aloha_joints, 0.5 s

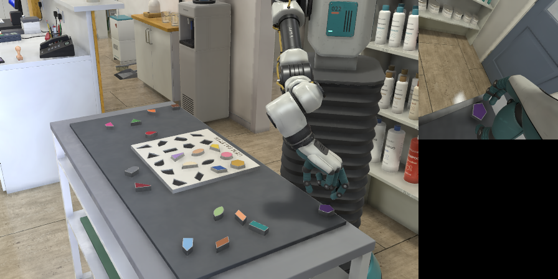R joints 50 -11 56 28 -93 -70, 595 -28 872, 0 0 -100, 14 99 0, 43, tips 15 17 124, 24 76 125, 6 76 125, -10 40 66, -21 39 59. Torso joints 359. Base. Camera 1567 -83 1426, -89 -21 -41, -23 97 0
[0.875, -0.188, 0.972, 0.493, -1.630, -1.220, 0.45, 0.015, 0.017, 0.124, 0.024, 0.076, 0.125, 0.006, 0.076, 0.125, -0.010, 0.040, 0.066, -0.021, 0.039, 0.059, 0.359, 0.000, 0.000, 0.000]

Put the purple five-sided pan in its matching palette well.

[0.928, -0.200, 0.818, 0.492, -1.531, -1.266, 0.45, 0.015, 0.017, 0.124, 0.024, 0.076, 0.125, 0.006, 0.076, 0.125, -0.010, 0.040, 0.066, -0.021, 0.039, 0.059, 0.359, 0.000, 0.000, 0.000]
